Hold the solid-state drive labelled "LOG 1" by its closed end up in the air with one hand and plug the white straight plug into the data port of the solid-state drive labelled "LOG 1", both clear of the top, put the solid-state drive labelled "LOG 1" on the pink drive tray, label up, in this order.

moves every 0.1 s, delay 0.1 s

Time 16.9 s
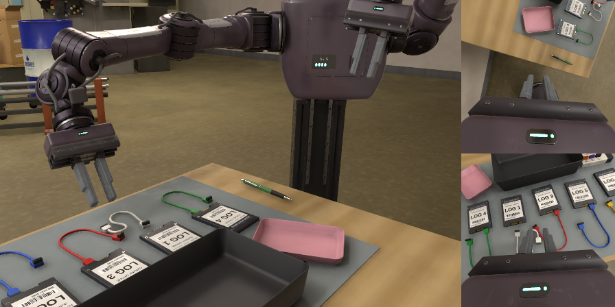C520 R448582412541574446420500440020e472522510 L561536449473594479416487553020e641468511

R502507503e498505503 L498502497491514507500
Re497502502 L498502498492514507500
R502500503 L498502499493513506500
L499502499494510505500
L500501499496507504500
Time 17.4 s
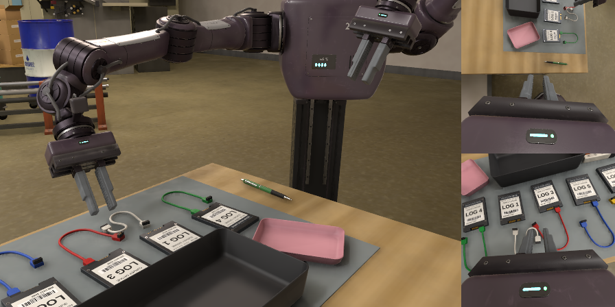C520 R448586412540574446420500440020e470524511 L559538448455586475435488575020e653472510

L500500500497504502500
hold
hold
hold
hold
hold
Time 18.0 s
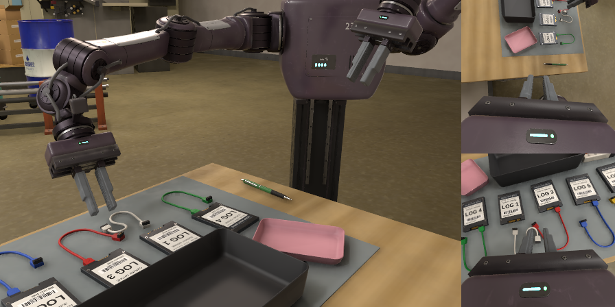C520 R448586412540574446420500440020e470524511 L559538447452584474439489579020e656474510

hold
R503498503 L503499502
R504498503
hold
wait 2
R503504504
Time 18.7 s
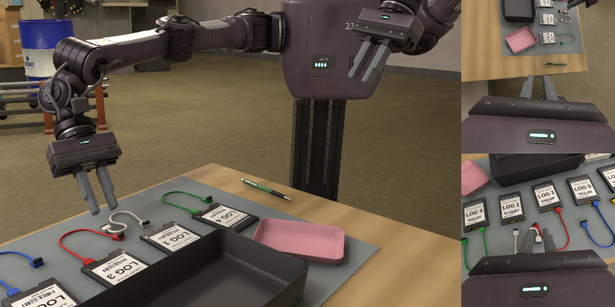C520 R449586412540574446420500440020e470524512 L559538447452584474439489579020e656474510

R504509504
R503510504
R503509503501501501500
R503508503
R503508503500500500500
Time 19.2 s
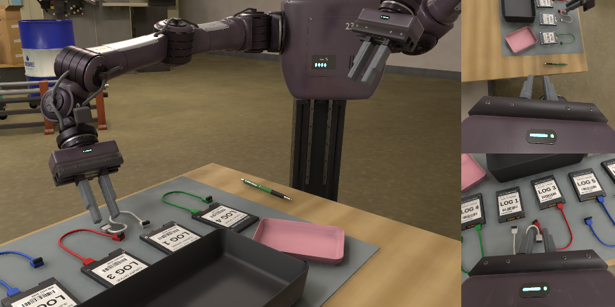C520 R449590413540575447420500440020e469526512 L559538447452584474439489579020e656474510

R502506503
R502502503
hold
R502499503500500500480
hold
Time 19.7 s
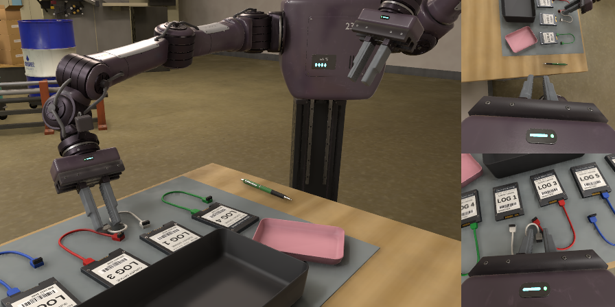C520 R449593413540575447420500440020e469528512 L559538447452584474439489579020e656474510

hold
hold
hold
hold
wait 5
R503494503
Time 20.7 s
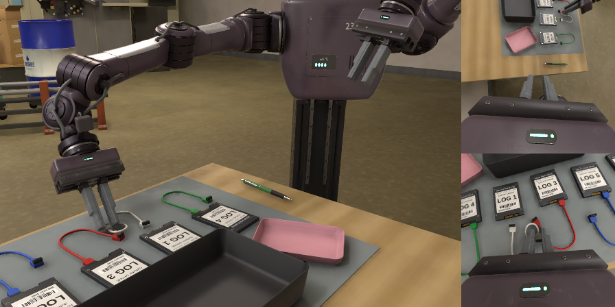C520 R449593413540575447420500440013e470528512 L559538447452584474439489579020e656474510

R503489503
R502481503
R502473503
R502465503
R503461503
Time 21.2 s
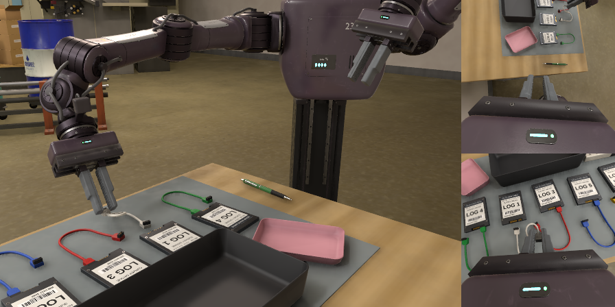C520 R449584413540575447420500440013e468524513 L559538447452584474439489579020e656474510

R503463503
R503468502
R503478502
R502487503
R502494503
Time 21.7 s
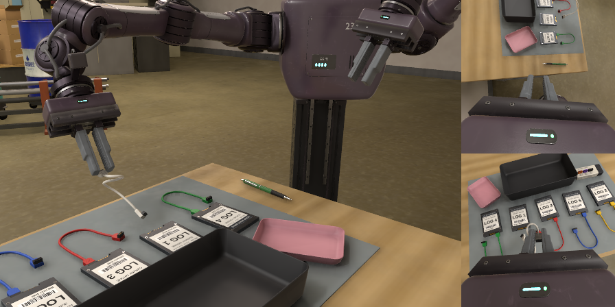C520 R449568413540575447420500440013e469514513 L559538447452584474439489579020e656474510

R502497503
hold
hold
hold
hold
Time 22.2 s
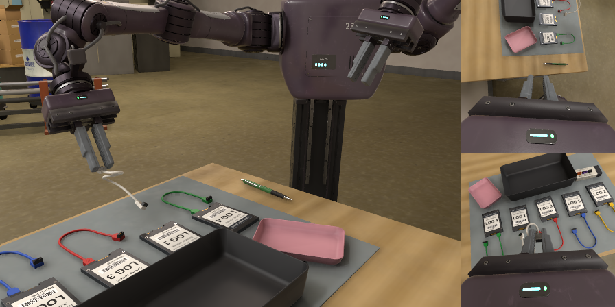C520 R449567413540575447420500440013e469514513 L559538447452584474439489579020e656474510

hold
hold
hold
hold
R508499503499498500500e504503496 L501499501500500501500
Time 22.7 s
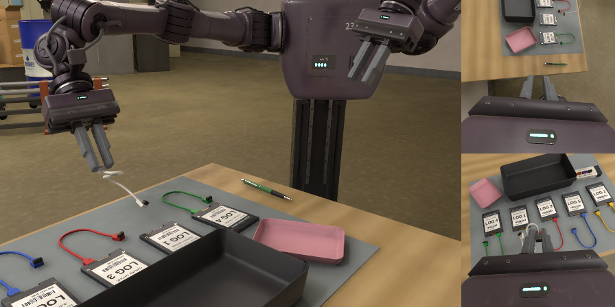C520 R449567413540575447420500440013e469514513 L559538447452584474439489579020e656474510

R516499503499496501500e503503496 L501500501500501501500
R528499504500492501500 L501501500499502501500
R539500506500488500500 L500502499499502502500
R549500506500484500500 L500503499498503502500
R555500507500482500500 L500503499498503502500
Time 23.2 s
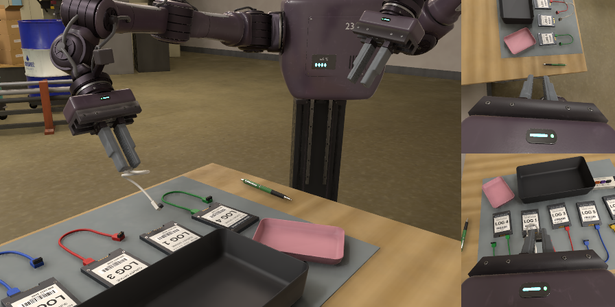C520 R462567413547575453430499429013e468514514 L559539447449582475442488580020e657475509

R558499507500482501500 L500502498498503503500
R557499507500482501500 L500503498498503503500
R556499507499481500500 L499503499498503503500
R556499507499481500500e518493487 L499503499498504503500
R556500507500482500500e521493485 L499503498498503502500
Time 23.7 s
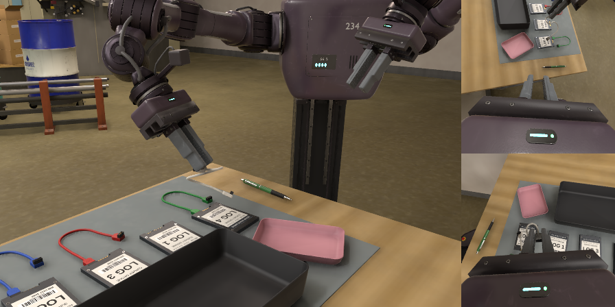C520 R493567415560575471459498409013e472512511 L558541445444579475447489584020e660478508

R555500507500482501500 L500503498498503502500
R555499507500482501500 L500502499498503503500
R555499507500482500500 L500502499498503503500e501504497
R554499507499482500500 L499503499498504503500
R553499506499482500500 L499503498498504503500
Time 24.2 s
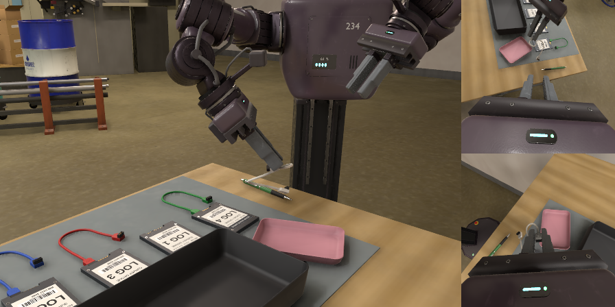C520 R520567417565576491489498401013e486508503 L557543444439576476452489587020e661480507

R551500506499482501500 L499503498498503502500
R548502506499484501500 L499502498498503502500
R538507506500488500500e538511490 L499502499498503503500
R527514505500491500500e529516492 L499503499498503503500
R515523504500495500500e512516495 L498503499498503502500
